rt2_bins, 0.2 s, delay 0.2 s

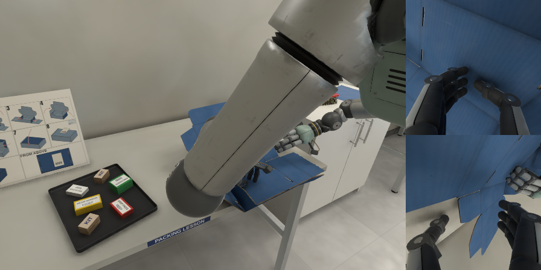R 520 -191 49, 35 81 -47, -56 58 59, 94, tips 0 -57 145, 23 55 147, 0 55 147, -23 55 147. L 433 33 18, 15 -35 -93, -35 86 -37, 10, tips 0 10 140, 23 -18 146, 0 -18 146, -23 -18 146. Base. Camera -91 509 577, 76 -43 -48, -48 -88 2

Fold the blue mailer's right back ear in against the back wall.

0 128 128 128 128 128 128 62 128 128 128 128 128 128 128 128 128 128 128 128 128 128 128 128 128 128 164 128 129 128 128 128 128 128 128 128 128 128 128 128 128 128
